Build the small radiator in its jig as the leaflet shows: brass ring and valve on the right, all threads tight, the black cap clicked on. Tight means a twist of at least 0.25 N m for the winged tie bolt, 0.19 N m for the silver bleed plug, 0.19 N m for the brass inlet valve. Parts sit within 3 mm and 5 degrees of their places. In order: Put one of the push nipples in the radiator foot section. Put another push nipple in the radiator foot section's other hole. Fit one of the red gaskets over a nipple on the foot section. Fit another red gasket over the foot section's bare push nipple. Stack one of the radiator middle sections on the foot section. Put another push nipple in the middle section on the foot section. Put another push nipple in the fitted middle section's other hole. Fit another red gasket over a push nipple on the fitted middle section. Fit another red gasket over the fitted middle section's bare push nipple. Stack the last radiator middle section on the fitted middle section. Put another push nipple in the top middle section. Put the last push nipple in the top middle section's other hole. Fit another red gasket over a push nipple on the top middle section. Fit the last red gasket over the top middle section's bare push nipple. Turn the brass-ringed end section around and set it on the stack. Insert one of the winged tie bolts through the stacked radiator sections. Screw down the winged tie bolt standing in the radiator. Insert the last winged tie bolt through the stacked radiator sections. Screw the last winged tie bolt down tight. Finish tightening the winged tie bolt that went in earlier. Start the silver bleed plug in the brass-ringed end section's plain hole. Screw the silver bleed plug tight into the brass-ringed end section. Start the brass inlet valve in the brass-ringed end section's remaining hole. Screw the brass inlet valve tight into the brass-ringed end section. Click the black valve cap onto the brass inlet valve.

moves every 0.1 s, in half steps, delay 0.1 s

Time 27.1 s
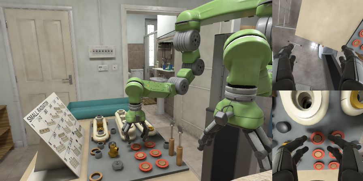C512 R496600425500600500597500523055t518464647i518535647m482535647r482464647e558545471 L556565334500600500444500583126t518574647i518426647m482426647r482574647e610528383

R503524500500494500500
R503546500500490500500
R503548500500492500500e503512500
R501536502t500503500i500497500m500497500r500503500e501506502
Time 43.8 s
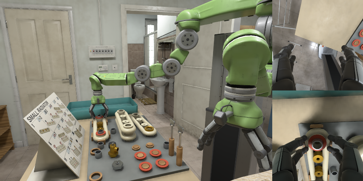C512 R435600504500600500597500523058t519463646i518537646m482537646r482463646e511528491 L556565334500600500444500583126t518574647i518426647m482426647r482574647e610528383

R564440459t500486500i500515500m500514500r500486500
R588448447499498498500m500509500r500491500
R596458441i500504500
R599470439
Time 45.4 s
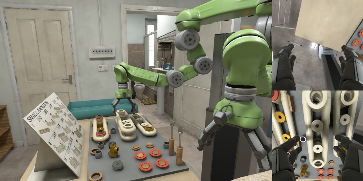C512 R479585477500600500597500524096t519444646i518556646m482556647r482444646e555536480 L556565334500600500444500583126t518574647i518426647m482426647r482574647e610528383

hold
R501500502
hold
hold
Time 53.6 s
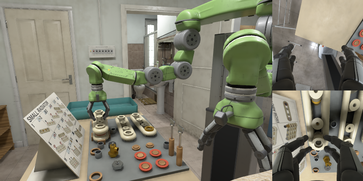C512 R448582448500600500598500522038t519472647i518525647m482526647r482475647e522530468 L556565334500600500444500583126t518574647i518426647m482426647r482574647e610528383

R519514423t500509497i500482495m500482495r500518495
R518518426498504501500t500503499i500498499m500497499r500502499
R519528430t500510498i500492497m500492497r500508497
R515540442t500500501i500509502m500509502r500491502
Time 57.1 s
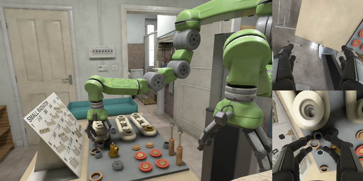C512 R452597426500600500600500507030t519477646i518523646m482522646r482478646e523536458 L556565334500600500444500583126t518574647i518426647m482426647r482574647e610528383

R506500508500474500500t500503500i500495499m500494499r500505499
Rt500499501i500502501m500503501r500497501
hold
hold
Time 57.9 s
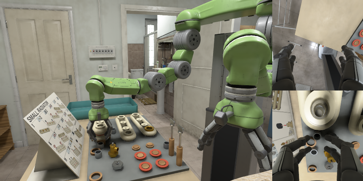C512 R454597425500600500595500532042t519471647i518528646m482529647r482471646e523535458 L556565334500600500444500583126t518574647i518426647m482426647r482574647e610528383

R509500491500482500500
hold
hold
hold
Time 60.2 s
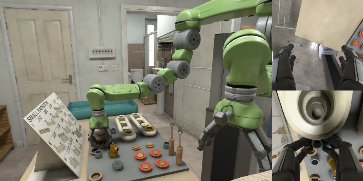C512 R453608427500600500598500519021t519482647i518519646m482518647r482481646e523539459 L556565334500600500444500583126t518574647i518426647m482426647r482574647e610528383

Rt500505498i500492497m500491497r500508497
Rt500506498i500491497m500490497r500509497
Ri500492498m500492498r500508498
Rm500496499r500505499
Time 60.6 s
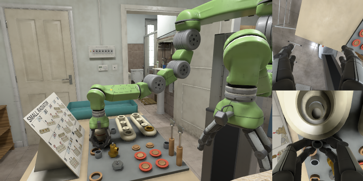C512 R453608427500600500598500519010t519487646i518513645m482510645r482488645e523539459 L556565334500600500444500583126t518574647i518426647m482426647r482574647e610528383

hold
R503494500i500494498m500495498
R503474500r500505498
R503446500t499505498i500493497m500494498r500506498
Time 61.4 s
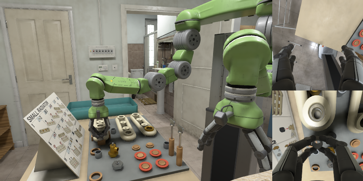C512 R453592427499600499598501519007t519488646i518511645m482509646r482489646e524535459 L556565334500600500444500583126t518574647i518426647m482426647r482574647e610528383

R493438559
R489482577
R487518581
R489532567
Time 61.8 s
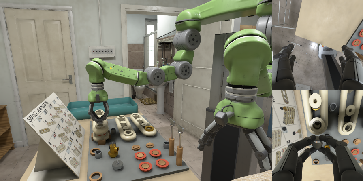C512 R451579439500600499598500519007t519489646i518511645m482509645r482490645e523530465 L556565334500600500444500583126t518574647i518426647m482426647r482574647e610528383

R495524538
R499508513
R503498500
L504500499
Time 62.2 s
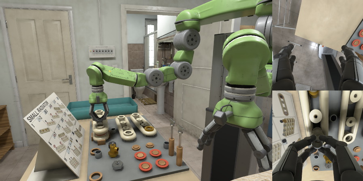C512 R449583446500600499598500519007t519489646i518511645m482509645r482490645e523532467 L556565334500600500444500583126t518574647i518426647m482426647r482574647e610528383

hold
hold
hold
hold
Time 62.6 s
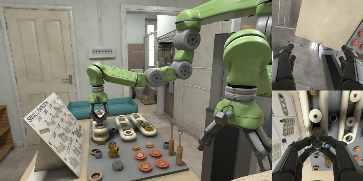C512 R449583446500600500598500519007t519489646i518511645m482509645r482490645e523532467 L556565334500600500444500583126t518574647i518426647m482426647r482574647e610528384

R503510500
R503522500
R503526500
R503520500
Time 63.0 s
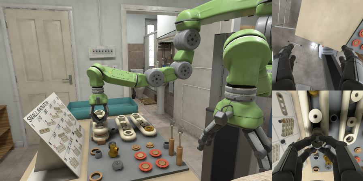C512 R449586446500600500598500519007t519489646i518511645m482509645r482490645e523533467 L556565334500600500444500583126t518574647i518426647m482426647r482574647e610528383

R503512500
hold
hold
hold
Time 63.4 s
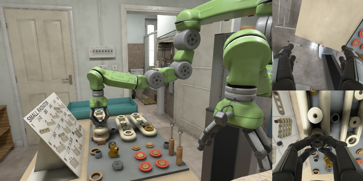C512 R449589446500600500598500519006t519489646i518511645m482509645r482490645e523534467 L556565334500600500444500583126t518574647i518426647m482426647r482574647e610528384

R501500502t499503499i500496499m500497499r500503499
Rt500501500i500499500m500499500r500501500
Rt500499500i500501500m500501500r500499500
Rt500498500i500501500m500501500r500498500
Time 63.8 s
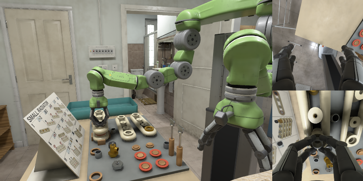C512 R449589446500600500598500519007t519489646i518512646m482509646r482489645e523534467 L556565334500600500444500583126t518574647i518426647m482426647r482574647e610528384

Rt500497500i500502500m500502500r500498500
Rt500496500i500503500m500503500r500497500
R503500500t499489500i500510500m500512500r500489500
Rt499488500i500512500m500514500r500487500
Rt499489501i500512501r500491501
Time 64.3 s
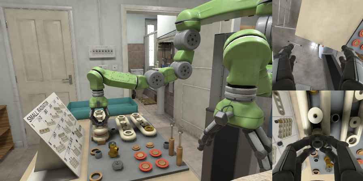C512 R449589446500600500598500519017t519484646i518516646m482514646r482485645e523534467 L556565334500600500444500583126t518574647i518426647m482426647r482574647e610528383

Ri500510501m500504501r500497501
R503496500t500501501
R503478498500496500500t500503500i500498500
R503460490500488500500t500503500i500495500m500499500
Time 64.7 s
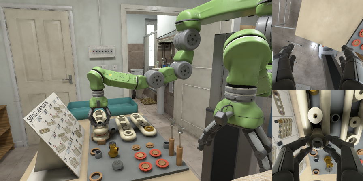C512 R449589446500600500598500519039t518474647i518529647m482524646r482476646e523534467 L556565334500600500444500583126t518574647i518426647m482426647r482574647e610528383

R505462459501468502500
R512480427500448500500t500501500i500497500
R514500406500432500500
R514516399500424500500
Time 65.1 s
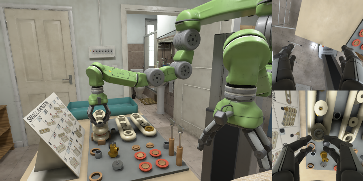C512 R450583438500600500592500540031t518477647i518524647m482523647r482476646e523531464 L556565334500600500444500583126t518574647i518426647m482426647r482574647e610528383

R514532396500422500500
R514540399498426501500
R513544419498442501500
R511540443498460501500
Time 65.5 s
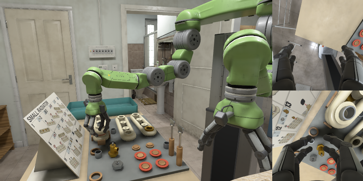C512 R453589417500600501558499582030t518477647i518523646m482523647r482476646e521529453 L556565334500600500444500583126t518574647i518426647m482426647r482574647e610528384

R506524471497480502500
hold
hold
hold
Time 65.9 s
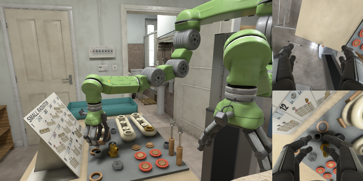C512 R454594409500600500542500591030t518477647i518523646m482523647r482476646e520529449 L556565334500600500444500583126t518574647i518426647m482426647r482574647e610528384

hold
hold
hold
hold
hold
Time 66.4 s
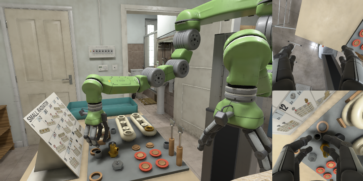C512 R454595409500600500542500591030t518477647i518523646m482523647r482476646e520529450 L556565334500600500444500583126t518574647i518426647m482426647r482574647e610528384

R500530503
R498558501502500499500
R501568502
R500552500t500503500i500497500m500497500r500502500
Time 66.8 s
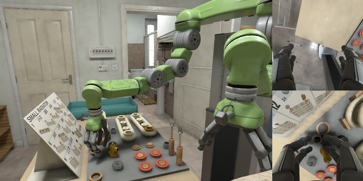C512 R453602409500600501542499591030t518477647i518523646m482523647r482476646e519531449 L556565334500600500444500583126t518574647i518426647m482426647r482574647e610528384

R501532502498500501500t500509500i500492500m500492500r500508500
Rt500511500i500488500m500488500r500512500
R504500502t500502499i500497499m500497499r500503499
Rt500505498i500492497m500492497r500508497
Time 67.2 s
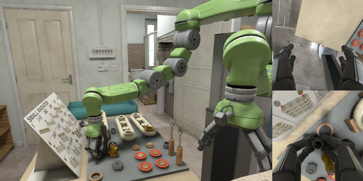C512 R453608409500600500542500591013t518486647i518515647m482515647r482485647e518532449 L556565334500600500444500583126t518574647i518426647m482426647r482574647e610528384

Rt500506498i500492497m500491497r500508497
Rt500506499i500493499m500493499r500507499
Ri500495499m500495499r500505499
Ri500495498m500495498
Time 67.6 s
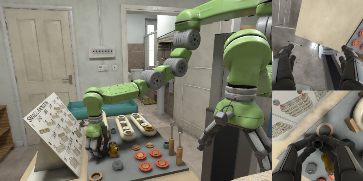C512 R453608409500600500542500591008t519488646i518512646m482512646r482487646e519532449 L556565334500600500444500583126t518574647i518426647m482426647r482574647e610528384

R500496503i500494498m500494498r500505498
R489474505r500506498
R475448513
R456428539t500504498
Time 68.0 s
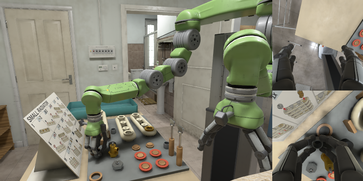C512 R451603410500600500542500591005t519489646i518510645m482511646r482488646e517530449 L556565334500600500444500583126t518574647i518426647m482426647r482574647e610528384

R446426568t500504498i500495498m500494497r500507497
R447430594
R455440609t499505498i500493497m500493497r500508497
R464450619
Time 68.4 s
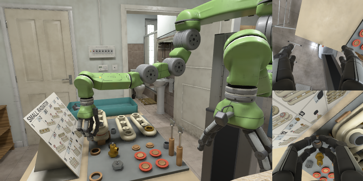C512 R441591424500600500542500591005t519490645i518510645m482510645r482489645e513525454 L556565334500600500444500583126t518574647i518426647m482426647r482574647e610528384

R470456623
R475464623
R478468627
R483474628
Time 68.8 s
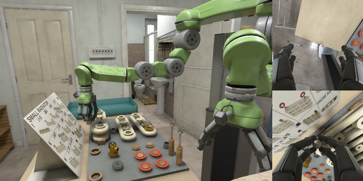C512 R434582450500600500542500591004t519490645i518510645m482510645r482489645e510522465 L556565334500600500444500583126t518574647i518426647m482426647r482574647e610528384

R487478630
R493486631
R498490632
R505500631
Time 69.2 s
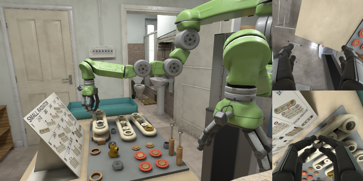C512 R431579477500600500542500591004t519490645i518510645m482510645r482489645e508520478 L556565334500600500444500583126t518574647i518426647m482426647r482574647e610528384

R512510627
R521520605
R524522579
R517514542
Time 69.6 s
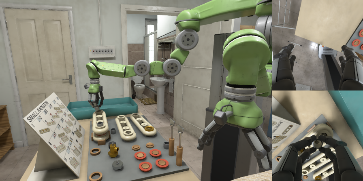C512 R433582501500600499542500591004t519490645i518510645m482510645r482489645e509520489 L556565335500600500444500583126t518574647i518426647m482426647r482574647e610528383

R509504513
hold
hold
hold
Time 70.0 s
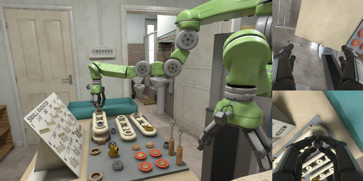C512 R435583504500600500542500591004t519490645i518510645m482510645r482489645e511522491 L556565334500600500444500583126t518574647i518426647m482426647r482574647e610528383

hold
hold
hold
hold
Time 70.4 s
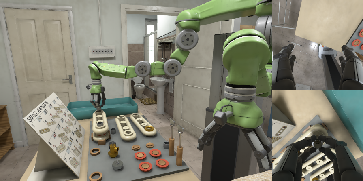C512 R435583505500600500542500591004t519490645i518510645m482510645r482489645e511522491 L556565335500600500444500583126t518574647i518426647m482426647r482574647e610528383

R503496498
hold
hold
hold
R503508500
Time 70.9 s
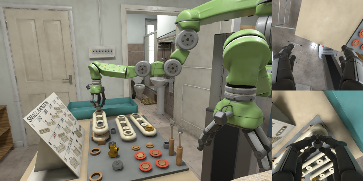C512 R435583504500600500542500591004t519490645i518510645m482510645r482489645e511521491 L556565334500600500444500583126t518574647i518426647m482426647r482574647e610528383

R504520499
R504526499
R504520499
R504516499
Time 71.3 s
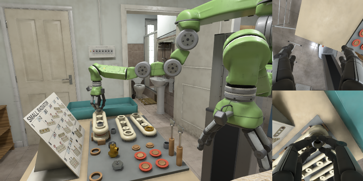C512 R434587504500600500542500591004t519490645i518510645m482510645r482489645e511523491 L556565334500600500444500583126t518574647i518426647m482426647r482574647e610528383

hold
hold
R504502499t500503499i501496499m501495499r501505498
R504504499t500501500i500498500m500498500r500502500
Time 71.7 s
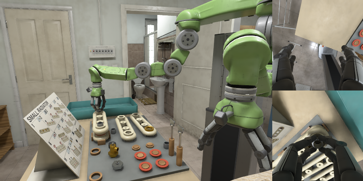C512 R434588504500600500542500591004t519490645i518510645m482510645r482489645e511524491 L556565334500600500444500583126t518574647i518426647m482426647r482574647e610528383

Rt500499500i500501500m500501500r500499500
Rt500498500i500501500r500499500
Rt500498500i500502500m500502500r500498500
Rt500497500i500503500m500503500r500497500
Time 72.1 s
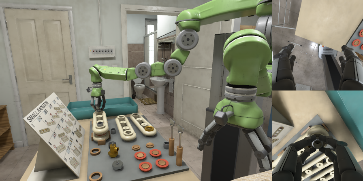C512 R435589504500600500542500591006t519489645i518511645m482511645r482488645e511524491 L556565334500600500444500583126t518574647i518426647m482426647r482574647e610528383

Rt499493500i500507500m500507500r500494500
Rt499489501i500511501m500511500r500489500
Rt499488501i500511502m500510501r500488501
Rt500490501i500506501m500505501
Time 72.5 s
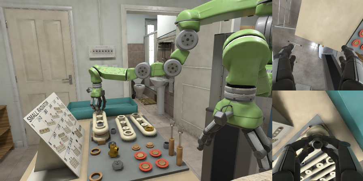C512 R435589504500600500542500591024t518480646i518519645m482519645r482480645e511524491 L556565334500600500444500583126t518574647i518426647m482426647r482574647e610528383

R503494498i500505501m500504501r500495501
R507476493500498500500t500494501i500510501m500509501r500492501
R514456482500496500500t500491500i500514500m500514500r500489500
R537460452500490500500i500510500m500511500r500491500
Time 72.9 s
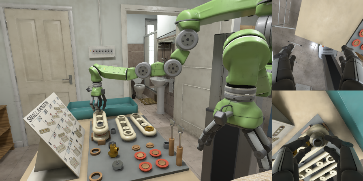C512 R435586503500600500541500591042t518470647i518528647m482527647r482471647e511524491 L556565334500600500444500583126t518574647i518426647m482426647r482574647e610528383

R559476418500484500500r500495500
R573494396500480500500
R577502388499478498500
R577512388500476497500
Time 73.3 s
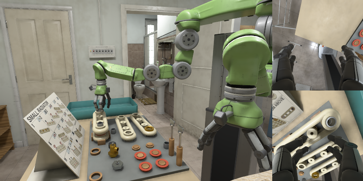C512 R447582487499600500531500595056t518464646i518535647m482536647r482464647e522527484 L556565334500600500444500583126t518574647i518426647m482426647r482574647e610528383

R576516389500476497500
R576520389499476498500
R577520391499476498500
R579522390499476498500
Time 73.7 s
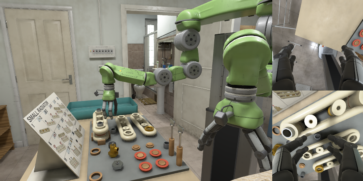C512 R464586461499600501512499599056t518464646i518536647m482536647r482464647e540533475 L556565334500600500444500583126t518574647i518426647m482426647r482574647e610528383

R579522390499476498500
R577524391499476498500
R577526391499476498500
R575528392499476498500
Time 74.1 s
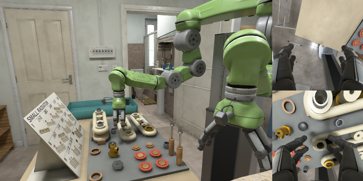C512 R480591438499600501495499600056t518464646i518536647m482536647r482464647e549537471 L556565334500600500444500583126t518574647i518426647m482426647r482574647e610528383

R575528392499478498500
R575528392497480500500
R575530395497482500500
R565528409497486500500
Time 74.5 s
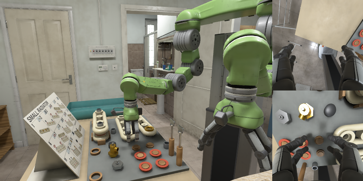C512 R495597416499600501480499598056t518464646i518536647m482536647r482464647e554540466 L556565334500600500444500583126t518574647i518426647m482426647r482574647e610528383

R550522430497490500500
R530514459
hold
hold
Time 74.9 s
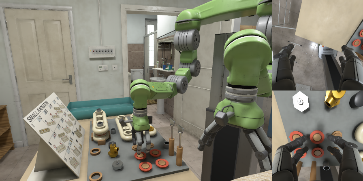C512 R502600406499600501476499597056t518464646i518536647m482536647r482464647e554542463 L556565334500600500444500583126t518574647i518426647m482426647r482574647e610528383

R500498503499500498500
R501498502
hold
hold
